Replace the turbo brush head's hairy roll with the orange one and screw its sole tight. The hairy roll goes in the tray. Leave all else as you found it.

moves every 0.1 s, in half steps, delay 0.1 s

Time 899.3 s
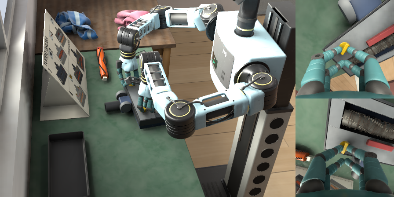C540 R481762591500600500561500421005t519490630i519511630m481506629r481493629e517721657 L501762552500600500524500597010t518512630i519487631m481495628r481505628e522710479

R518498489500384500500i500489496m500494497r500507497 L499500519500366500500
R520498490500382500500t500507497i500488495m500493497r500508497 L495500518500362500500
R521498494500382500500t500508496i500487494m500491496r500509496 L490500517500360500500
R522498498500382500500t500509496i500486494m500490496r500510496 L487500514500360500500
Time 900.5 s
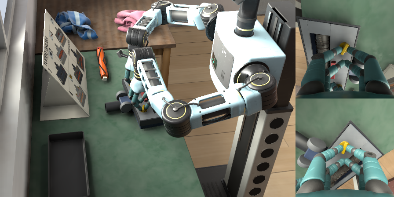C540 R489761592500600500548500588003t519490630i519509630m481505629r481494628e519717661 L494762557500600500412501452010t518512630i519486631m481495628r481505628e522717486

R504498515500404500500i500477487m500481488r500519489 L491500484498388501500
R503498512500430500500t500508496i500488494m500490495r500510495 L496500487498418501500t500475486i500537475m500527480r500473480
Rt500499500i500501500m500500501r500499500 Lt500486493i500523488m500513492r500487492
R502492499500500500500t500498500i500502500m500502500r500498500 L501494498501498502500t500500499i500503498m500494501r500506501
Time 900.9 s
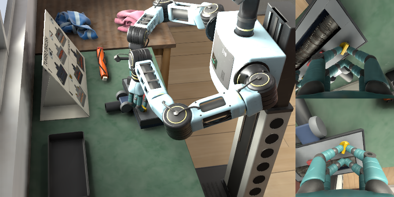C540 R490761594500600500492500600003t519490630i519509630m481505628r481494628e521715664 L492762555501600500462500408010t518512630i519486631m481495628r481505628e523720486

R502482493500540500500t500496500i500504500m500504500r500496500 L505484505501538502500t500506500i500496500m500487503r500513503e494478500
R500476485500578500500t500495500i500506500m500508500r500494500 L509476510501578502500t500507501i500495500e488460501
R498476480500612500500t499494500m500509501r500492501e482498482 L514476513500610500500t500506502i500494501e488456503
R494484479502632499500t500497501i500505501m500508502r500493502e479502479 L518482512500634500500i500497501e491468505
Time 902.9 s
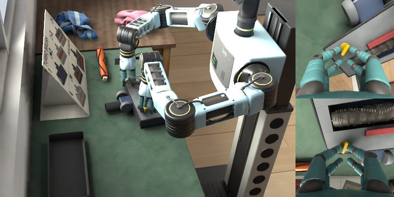C540 R481761593500600500515500401009t518488632i519513632m481512631r481489631e518721659 L501762551500600500531500595018t518517631i519483631m481488631r481512631e522709478

Lt500496500i500504500m500502500r500498500
Li500503501
R502500499500494500500 L502500499500496500500t500496499i500509497m500506498r500494498
R503500495500472500500t500504499 L503500503500480500500i500511496m500509496r500491496
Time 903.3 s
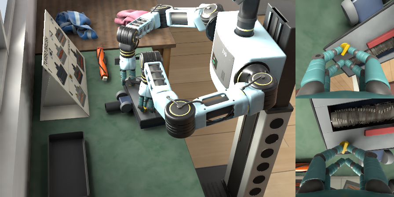C540 R481761593500600500515500401007t519489630i519512631m481508629r481493629e518721659 L501762551500600500531500595010t518514630i519488631m481492630r481508630e522709478

R504500491500442500500 L504500505500458500500t500494497i500512494m500510495r500490495
R509500487500408500500 L503500512500434500500i500513494m500509495r500491495
R512500484500382500500 L502500514500414500500t500493497i500514493m500510495r500490495
R517500485500366500500 L500500516500404500500t500492497i500515493m500511494r500489494
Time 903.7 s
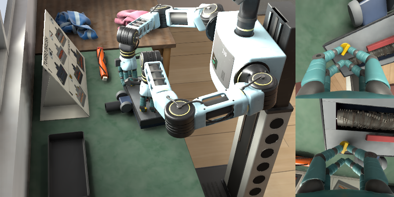C540 R481761592500600500549499413007t519489630i519512631m481507629r481493629e517720658 L501762553500600500505500600010t518514630i519488631m481494629r481506629e522709479

R519500486500360500500t500505498i500491497m500497499r500503499 L498500515500400500500t501491497i500516492m500512494r500488494
R522500490500358500500t500506497i500490496m500496498r500505498 L496500516500400500500t501491496i500518491m500514493r500486493
R523500493498358501500t500507498i500489496m500494498r500506498 L494500514500398500500t501490496i500519490m500515492r500485492
R524500497498358501500t500508497i500488495m500493497r500507497 L491500513500398500500t500489495i500520489m500516491r500484491
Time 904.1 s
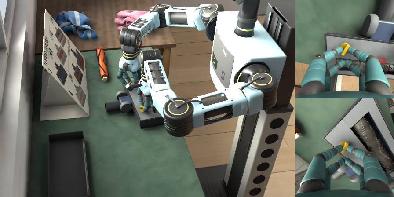C540 R484761590500600500597500476005t519489630i519511630m481507628r481494629e516719658 L501762555500600500449500586009t519513629i519488631m481495629r481506629e521711482

R524500504498358501500t500509497i500487495m500492497r500508497 L489500511500398500500i500521488m500517490r500483490
R523500508500358500500t500510496i500485494m500491496r500509496 L486500508500400500500t500488495i500522488m500518490r500482490
R522500511500358500500t500511495i500484493m500490495r500510495 L485500506501400502500t500488495i500523488m500519489r500481489
R519500515500358500500i500483492m500489494r500511494e512482520 L485500504501398502500i500524487m500520488r500480488e501516510
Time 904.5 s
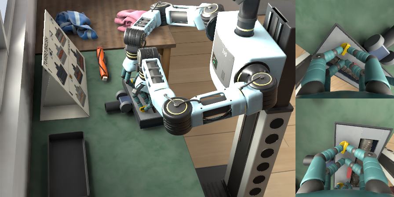C540 R488761590500600500583500556004t519490630i519510630m481507629r481495629e518717660 L499762557501600500410501543008t518512629i519488630m481495629r481505629e521712485

R514500519499358498500t500512494i500482491m500487493r500512493e512480521 L485500500501398502500t500487494i500525486m500521487r500479487
R510500520499358498500t500513494i500481491m500486493r500514493 L485500498501398502500i500526484m500522486r500478486
R506500521499358498500i500480490m500485493r500514492 L484500496501400502500t500486493i500527484m500523485r500477485
R502500520500358500500t500514493i500479489m500484491r500515491 L485500492501400502500t500485493i500528483r500476485
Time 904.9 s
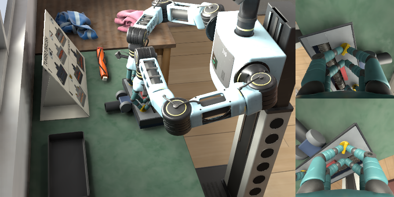C540 R490761593500600500525500597003t519490630i519510630m481506628r481495628e519715663 L496762558500600500400500491007t518512629i519488630m481495629r481505629e521714486

R495500520500358500500t500515493i500478489m500483491r500517491 L485500490501398502500t500484492i500529482m500524483r500475483
R491500519500358500500i500477488m500482490r500518490 L486500487500398500500i500530481m500525483
R488500516499358498500t500516492i500476487m500481489r500519489 L489500484500398500500t500483491i500531480m500526482r500474482
R485500513499358498500t500517492i500475486r500520488 L491500484498400501500t500482491i500532479m500527481r500473481
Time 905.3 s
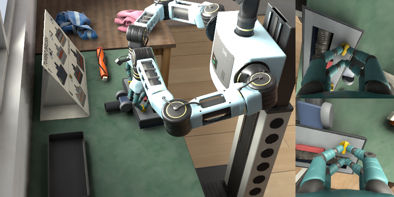C540 R489761597500600500437500577003t519491630i519510630m481506628r481495629e522713666 L493762557501600500427501431007t518511628i519488630m481495628r481505628e522716486

R482500509500362500500 L495500483498402501500i500533478m500528480r500472480
R483500505500376500500 L498500484498412501500i500535477m500529479r500471479
R486500502500400500500t500512494i500481490m500485492r500515491 L500500485501428502500t500483491i500535476
R492500500500436500500t500504498i500493497m500495497r500505497 L501500489501454502500t500489495i500527484m500520487r500479487
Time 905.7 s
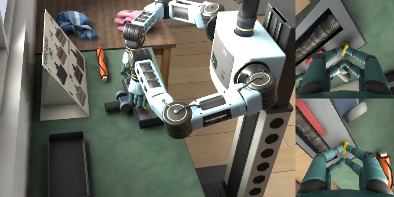C540 R486761599500600500401500511002t519491630i519510630m481506628r481495629e521712666 L492762554500600500475500403006t518509627i519488631m481495628r481505628e522718485

R498500499500468500500t500499500i500501500m500501500r500499500 Lt500500501i500509495m500502498r500498498
Rt500497500i500503500m500503500r500497500 Lt500508504i500496500m500488502r500512502
Rt500495500i500505500m500505500r500495500 Lt500510504i500494500m500487502r500513502
Rt500493500i500508500m500508501r500491501 Lt501509503i500493501
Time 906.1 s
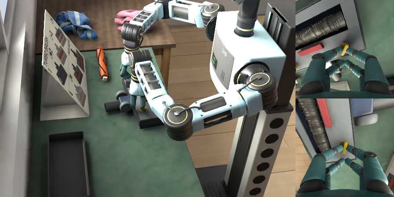C540 R485761599500600500400500490006t519489630i519511630m481508629r481493629e521712666 L492762553500600500489500401008t518512629i519487630m481493629r481507629e523718484

R502500499t500494501i500509501m500508502r500491502 Lt501505501
Ri500506501m500507502r500492502 Lt500501500i500498500m500497501r500503501
Ri500502501
Rm500503501 Lt500499500
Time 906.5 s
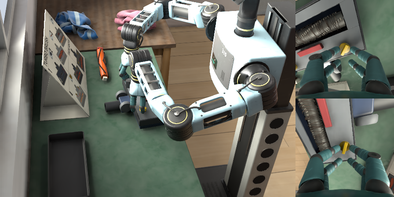C540 R485761599500600500400500490021t519482631i519519631m481516630r481484631e521712666 L492762553500600500489500401022t519520631i519481631m481482631r481518631e523718484

hold
Rr500499500
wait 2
R498476501499500502500 L502478501500508500500
R491454505496502509500t500494500i500505500m500506500r500494500 L504460505500518500500t500504500i500496500m500496500r500504500
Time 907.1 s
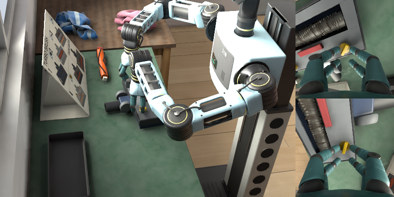C540 R485761599500600500400500490021t519482631i519519631m481518631r481482631e521712666 L492762553500600500489500401021t519519631i519481631m481481631r481519631e523718484

R466448518487510527500t500493500i500507500m500508500r500493500 L507458519500536500500
R438456532476518546500m500507500 L511472532500556500500r500504500e487472529
R416466542465524560500r500496500 L514486544500568500500e486466533
R408470549460526565500 L515494548500576500500
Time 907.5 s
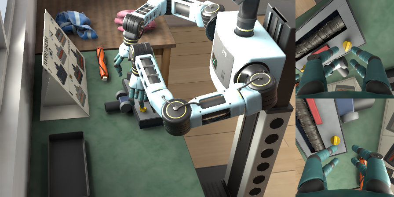C540 R475753603479597489402478500034t519475631i519525631m481525631r481475631e529708672 L493756558500600500461500408029t519523631i519478631m481478631r481523631e521713488

R406472549457526568500 L516498550500576500500
R406472549454524567500 L515498548500578500500
R411474546455522562500 L515498548501576502500
R422476541457518556500 L515496548501576502500
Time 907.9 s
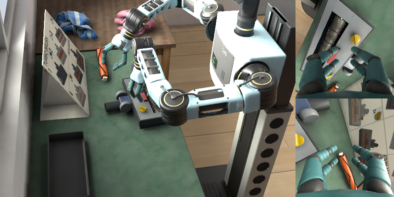C540 R458748611443577472418448524035t519475631i519526631m481526631r481474631e543703680 L495755567500600500425500434029t519523631i519477631m481477631r481523631e519710495

R440482531466512543500 L514498544502570499500
R460488522476506532500 L513498538502562499500
R480494512486504518500 L510498528502548499500
R493496504 L507498519501532502500
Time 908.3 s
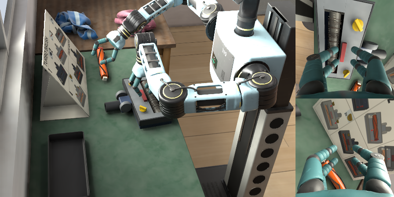C540 R449746615428560465431438536035t519475631i519526631m481526631r481474631e547702682 L497755573501600500407500464029t519523631i519477631m481477631r481523631e519709500

L505498511501518502500
hold
hold
hold
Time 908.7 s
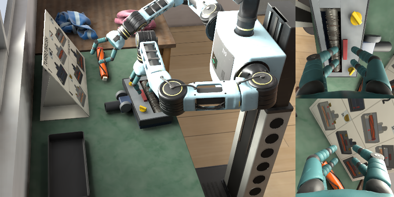C540 R449745615426558465432437538035t519475631i519526631m481526631r481474631e548701682 L497755575500600500403500474029t519523631i519477631m481477631r481523631e519708502

hold
L501514498
L501530498
L502538499
L502536499500502500500
